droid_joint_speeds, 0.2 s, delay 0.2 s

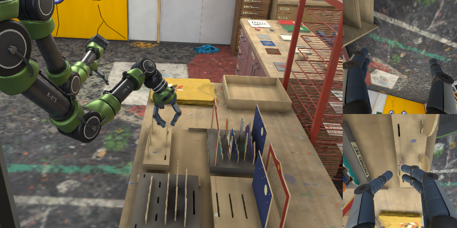R joints -50 31 75 -39 -83 -121, 531 199 143, 9 -2 -100, -97 21 -9, 19, tips 0 -24 145, 12 11 147, -12 11 147. L joints 66 18 89 -37 -108 -70, 231 719 89, 10 23 -97, -99 -3 -11, 126, tips 0 75 145, 12 -74 147, -12 -74 147. Torso joints 699. Camera 325 -986 845, 16 86 -48, 99 -17 4

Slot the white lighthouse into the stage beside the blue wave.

[0.00, -0.02, -0.14, -0.02, 0.12, 0.10, 0.85, 0.000, 0.000, 0.000, 0.000, 0.000, 0.000, 0.000, 0.000, 0.000, 0.00, 0.00, 0.00, 0.00, 0.00, 0.00, 0.00, 0.000, 0.000, 0.000, 0.000, 0.000, 0.000, 0.000, 0.000, 0.000, 0.000]
